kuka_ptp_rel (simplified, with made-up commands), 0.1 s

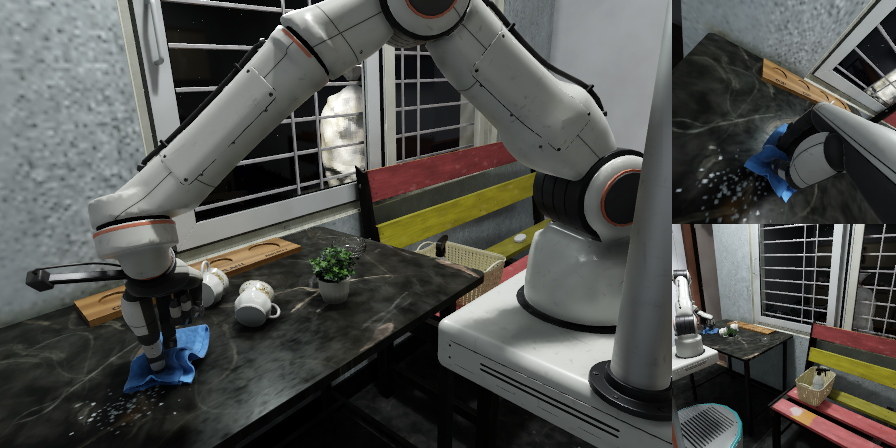R joints -60 40 90 -64 64 94, 489 491 328, 0 0 -100, 93 -37 0, 4, tips 26 55 175, 34 82 178, 8 79 176, -14 61 80, -31 59 72. Torso joints 435. Base. Camera -154 637 716, 74 -60 -29, -64 -76 -6

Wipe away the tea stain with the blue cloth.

PTP_REL {A1 -0.92, A2 0.07, A3 -0.12, A4 0.07, A5 0.66, A6 0.33}
GRIP(0.0)
SET_base({forward 0.1, left -0.2, turn_left -0.05})
